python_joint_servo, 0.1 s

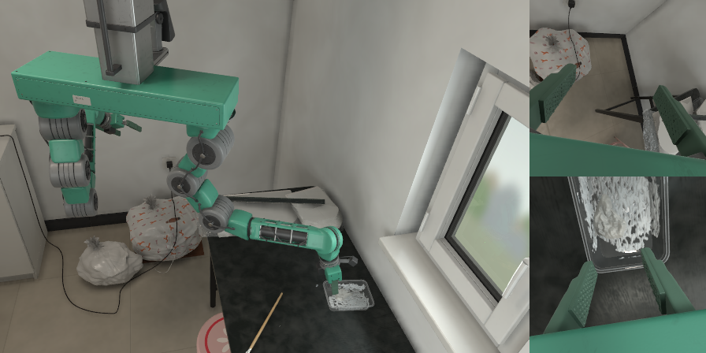R joints 95 -30 54 72 155 100 -57, -18 -688 74, 8 -23 -97, -93 -36 0, 58. L joints 20 -19 18 126 67 -107 -151, 452 263 283, 66 -34 -67, -7 -92 39, 104. Torso joints 347. Base. Camera -1040 -525 1264, 80 9 -59, 17 -98 8
right.servo_j([1.665, -0.523, 0.945, 1.254, 2.708, 1.749, -0.998])
right.gripper.move(0.058)
left.servo_j([0.355, -0.334, 0.314, 2.194, 1.170, -1.870, -2.643])
left.gripper.move(0.104)
torso.move(0.347)
base.move(0.000, 0.000, 0.000)

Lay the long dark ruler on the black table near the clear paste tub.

right.servo_j([1.557, -0.702, 0.947, 1.453, 2.718, 1.672, -0.834])
right.gripper.move(0.062)
left.servo_j([0.356, -0.334, 0.314, 2.194, 1.171, -1.871, -2.643])
